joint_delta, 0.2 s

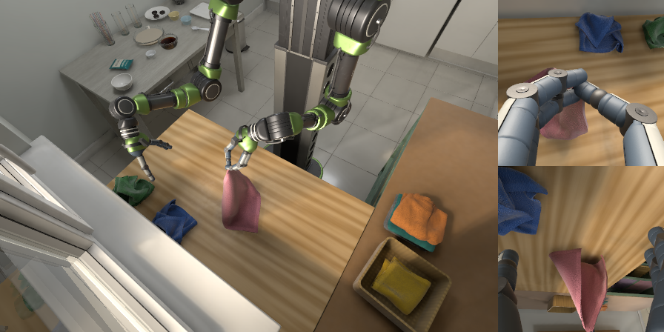R joints 15 22 93 39 -89 161, 600 -239 1010, -14 38 -91, -93 -36 0, 126, tips 0 -76 146, 12 74 147, -12 74 147. L joints -13 -9 132 45 -79 83, 493 34 1068, 68 -23 -70, -25 -96 8, 0, tips 0 2 140, 12 -3 143, -12 -6 145. Torso joints 701. Base. Camera 820 407 1833, -40 -35 -85, -57 82 -7

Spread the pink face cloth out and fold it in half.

R500498494500506495500t500500500i500500500m500500500 L500496494501507493500t500490495i500509496m500512493 T508 B500500500
